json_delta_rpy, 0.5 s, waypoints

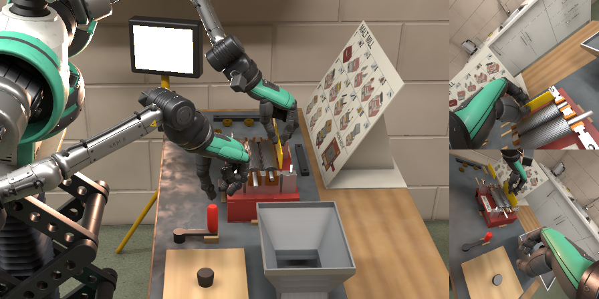R 415 -270 203, 0 0 -100, 82 57 0, 18, tips 15 31 124, 23 63 125, 6 64 125, -10 40 66, -21 39 60. L 548 -4 161, 5 -1 -100, -100 -2 -5, 0, tips 15 -40 124, 23 -54 126, 7 -55 125, -10 -43 56, -22 -42 51. Base. Camera 385 -1299 858, 3 87 -49, 100 -4 0

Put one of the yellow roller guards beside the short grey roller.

{"right": {"position": {"x": -0.1, "y": 0.1, "z": 0.3}, "thumb": {"thumb_x": 0.0, "thumb_y": 0.6, "thumb_z": 0.0}, "ring": {"ring_x": 0.0, "ring_y": 0.0, "ring_z": 0.1}, "little": {"little_x": -0.5, "little_y": -0.1, "little_z": 0.3}}, "left": {"position": {"x": 0.2, "y": -0.3, "z": -3.1}, "thumb": {"thumb_x": 1.2, "thumb_y": -14.7, "thumb_z": -5.7}, "index": {"index_x": -1.9, "index_y": 8.8, "index_z": -3.3}, "middle": {"middle_x": -0.6, "middle_y": 6.8, "middle_z": -3.1}, "ring": {"ring_x": -0.3, "ring_y": 0.6, "ring_z": 0.2}, "little": {"little_x": 0.4, "little_y": 0.0, "little_z": 0.0}}}
